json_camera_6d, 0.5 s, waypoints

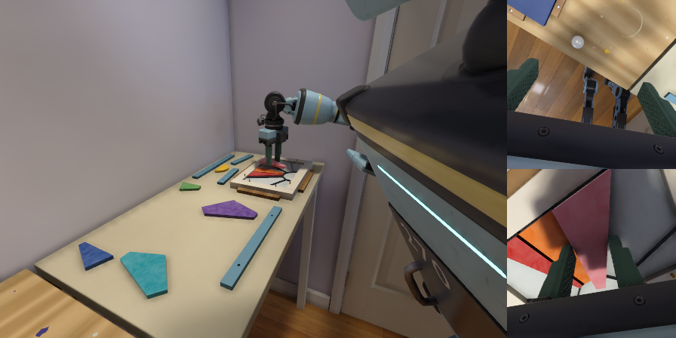R 74 -32 840, 1 93 38, 71 -27 65, 38. L -217 61 30, 1 93 38, 9 -37 92, 110. Base. Camera 336, -1 -93 -37
{"right": {"position": [0.074, -0.032, 0.840], "rotation": [-0.708, -0.257, 0.658, 0.706, -0.274, 0.653], "gripper": 0.038}, "left": {"position": [-0.217, 0.061, 0.030], "rotation": [-0.996, -0.023, 0.087, 0.089, -0.375, 0.923], "gripper": 0.110}, "base": [0.000, 0.000, 0.000]}

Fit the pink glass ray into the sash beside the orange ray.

{"right": {"position": [0.073, -0.027, 0.841], "rotation": [-0.710, -0.258, 0.655, 0.704, -0.274, 0.655], "gripper": 0.033}, "left": {"position": [-0.217, 0.060, 0.029], "rotation": [-0.996, -0.024, 0.088, 0.090, -0.374, 0.923], "gripper": 0.110}, "base": [0.000, 0.000, 0.000]}
